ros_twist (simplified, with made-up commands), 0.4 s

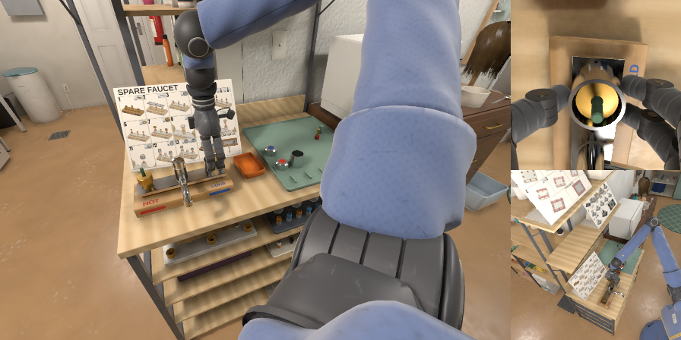R 548 -494 105, 0 0 -100, -84 55 0, 45, tips 0 -35 177, 15 33 178, -15 33 179. Base. Head -56 37. Camera 102 -79 521, 44 -66 -61, -83 -56 0

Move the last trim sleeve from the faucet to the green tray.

twist: {linear: {x: 0.001, y: -0.001, z: 0.046}, angular: {x: 0.00, y: 0.00, z: 0.00}}
gripper: {position: 0.028}
thumb: {thumb_x: 0.000, thumb_y: 0.019, thumb_z: -0.006}
index: {index_x: 0.000, index_y: -0.019, index_z: -0.006}
middle: {middle_x: 0.000, middle_y: -0.017, middle_z: -0.005}
cmd_vel: {linear: {x: 0.000, y: 0.000}, angular: {z: 0.000}}
head: {pan: 0.00, tilt: 0.00}
